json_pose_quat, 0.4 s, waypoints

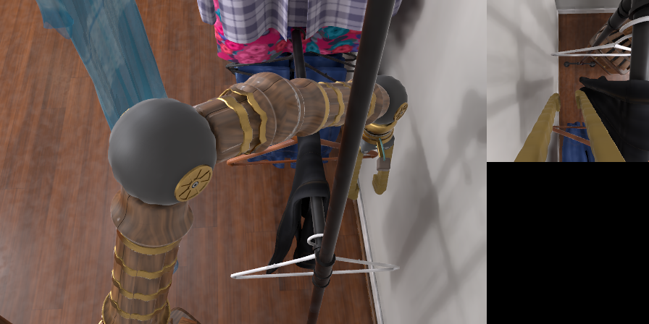R 697 -117 981, -1 -6 -100, -78 63 -3, 42. Camera 50 -354 2142, 38 37 -85, 65 -76 -5
{"arm": {"position": [0.697, -0.117, 0.981], "rotation": [0.015, 0.430, -0.903, 0.025], "gripper": 0.042}}

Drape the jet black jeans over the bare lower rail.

{"arm": {"position": [0.676, -0.094, 1.127], "rotation": [-0.008, 0.433, -0.901, 0.034]}}
